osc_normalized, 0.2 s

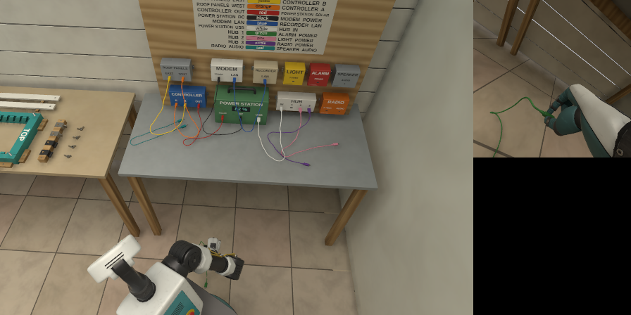R 228 -480 277, 20 -21 -96, 46 -84 28, 0, tips 16 38 124, 17 56 125, 6 45 63, -10 43 56, -22 42 51. Base. Camera -294 77 2168, 32 -51 -80, -83 -55 1

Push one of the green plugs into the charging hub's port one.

[-0.002, -0.001, 0.097, 0.000, 0.000, 0.000, 1.00, 0.000, 0.000, 0.000, 0.000, 0.000, 0.000, 0.000, 0.000, 0.000, 0.000, 0.000, 0.000, 0.000, 0.000, 0.000, 0.000, 0.000, 0.000]
